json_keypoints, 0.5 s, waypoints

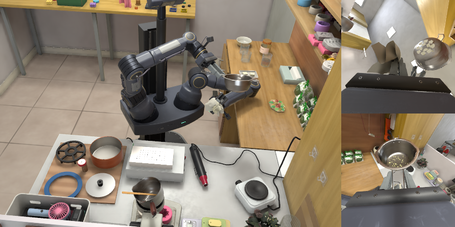R 382 116 399, 84 33 -42, 48 -83 30, 33. L 412 101 266, 57 -47 67, -7 79 61, 2. Base. Camera 1347 -624 1165, -68 35 -65, 43 90 3
{"right": {"points": [280.6, 76.6, 449.6, 369.2, 138.2, 390.8, 394.3, 94.4, 406.7]}, "left": {"points": [343.8, 157.3, 185.2, 411.6, 110.0, 272.9, 413.2, 92.6, 259.5]}, "base": [0.0, 0.0, 0.000]}

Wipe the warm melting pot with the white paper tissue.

{"right": {"points": [281.2, 84.8, 440.5, 376.9, 139.7, 389.2, 394.3, 105.0, 400.5]}, "left": {"points": [343.4, 162.5, 200.4, 413.9, 123.4, 290.2, 416.0, 102.6, 275.9]}}
